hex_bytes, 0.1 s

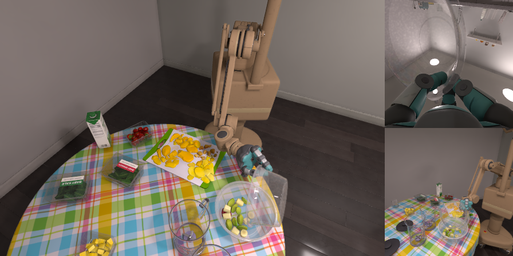R 255 626 417, 57 -23 -79, 68 -42 61, 0, tips 0 -14 118, 7 4 118, -7 4 119. Camera 876, 0 71 70, 100 0 0

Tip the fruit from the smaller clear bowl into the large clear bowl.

800800800800800800FFF800800800800800800800800800
